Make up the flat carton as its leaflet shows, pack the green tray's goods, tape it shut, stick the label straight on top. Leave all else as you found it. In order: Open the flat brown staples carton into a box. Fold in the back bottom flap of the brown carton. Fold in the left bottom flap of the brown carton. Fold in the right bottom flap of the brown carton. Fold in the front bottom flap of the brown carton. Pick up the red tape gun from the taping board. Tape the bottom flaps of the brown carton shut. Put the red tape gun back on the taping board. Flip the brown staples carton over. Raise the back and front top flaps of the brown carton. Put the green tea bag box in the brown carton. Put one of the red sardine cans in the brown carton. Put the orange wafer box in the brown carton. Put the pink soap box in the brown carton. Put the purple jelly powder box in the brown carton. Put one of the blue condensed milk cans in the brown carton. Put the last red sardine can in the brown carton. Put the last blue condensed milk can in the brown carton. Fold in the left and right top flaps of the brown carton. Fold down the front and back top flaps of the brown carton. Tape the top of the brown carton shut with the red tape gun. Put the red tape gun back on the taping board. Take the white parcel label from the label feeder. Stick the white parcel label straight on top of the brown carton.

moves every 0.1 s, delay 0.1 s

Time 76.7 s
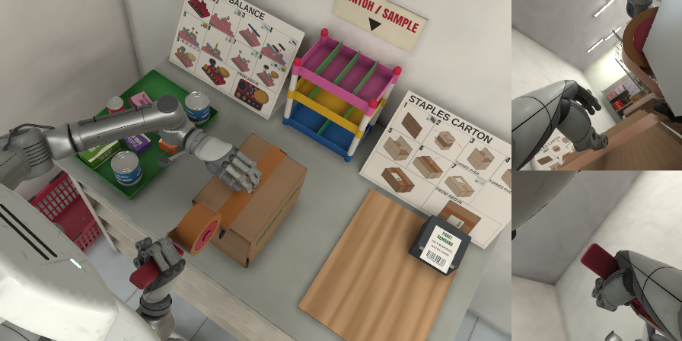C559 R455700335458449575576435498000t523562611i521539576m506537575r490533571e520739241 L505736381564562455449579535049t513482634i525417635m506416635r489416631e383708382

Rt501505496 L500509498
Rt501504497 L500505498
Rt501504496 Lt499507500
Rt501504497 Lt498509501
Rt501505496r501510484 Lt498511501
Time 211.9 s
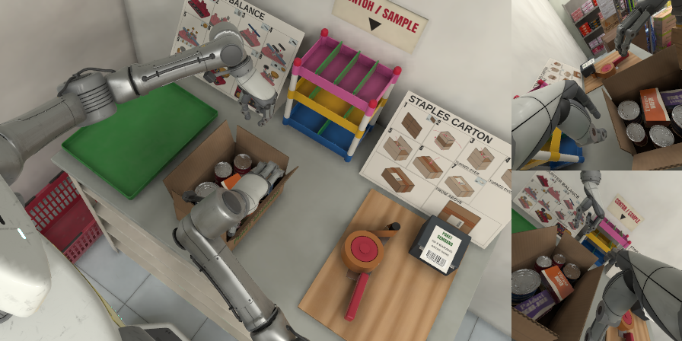C559 R506736373513599509557485581104t506461615i525642612m507642612r489643608e527725278 L513737434497600494411500546010t515470634i517433636m507453580r489456571e418691409

R481532509e481507503 L502529499t500501500i500502500m500499500r500501500
R497534506501501500500e495505495 L497533494t500499500r500501500
R511523512502500499500e504499499 L490523483t500494499i500504499r500500499
R518508521503500498500e509493508 L483509474t501484495i502514494m500500497r500500497
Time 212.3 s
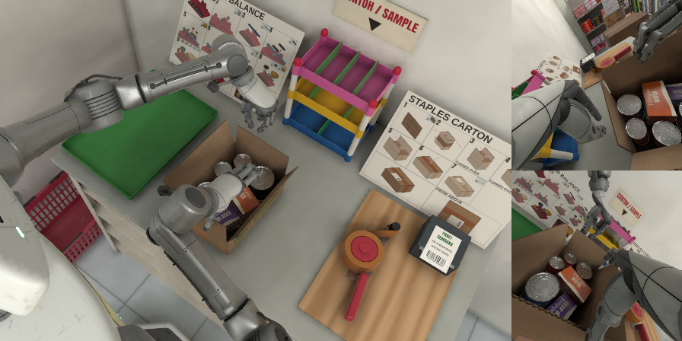C559 R497749379516598510564482575104t506461615i525642612m507642612r489643608e517729282 L514748434497600493410500544004t516466634i517437636m507453580r489457571e420694406

R521505526506500496500 L479507471t500499500i500498500m500501500r500499500
R522507526509500494500 L479512470
R520511522511499492500 L481520472t499505502r500500502
R517514517513499491500t500500499 L483526476t499505502
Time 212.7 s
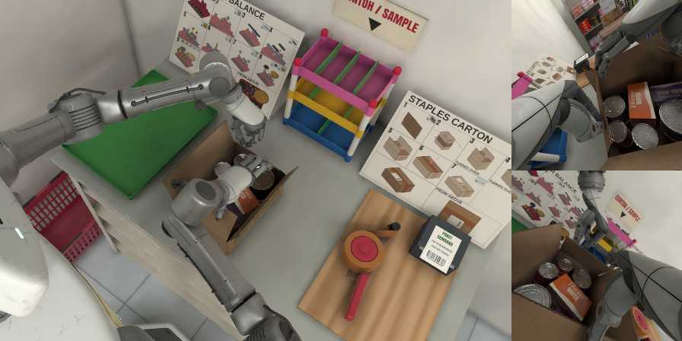C559 R505752389521597516563474573104t506461615i525642612m507642612r489643608e520726285 L506753424497600495410500544000t517459633i518439635m507453580r489456570e407703403

R512515510514500490500 L487528481t499506502
R507513504512500491500e503501495 L492524488t499506502
R504496501503499497500 L498499497
R503476499494499505500 L504471504
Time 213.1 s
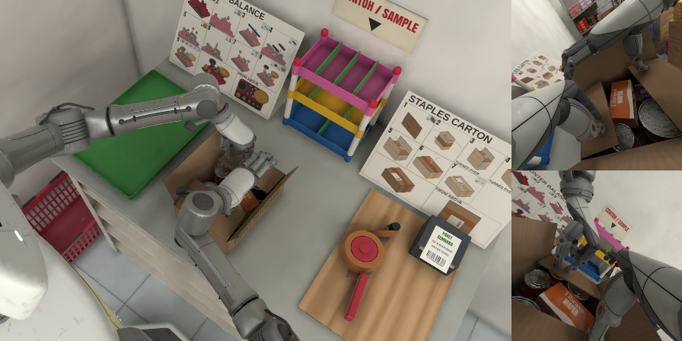C559 R509758394534589531558454567104t506460614i525642612m507642612r489643608e520727284 L500763417497600494410500544001t516462634i517437635m507453580r489457571e401710399

R499464494487500511500 L509452511
R495461490484500513500e503490517 L510447512t500501500
R493466489486499511500 L509453511t500499499
R494475490489499508500t500499499 L507465508t501497499
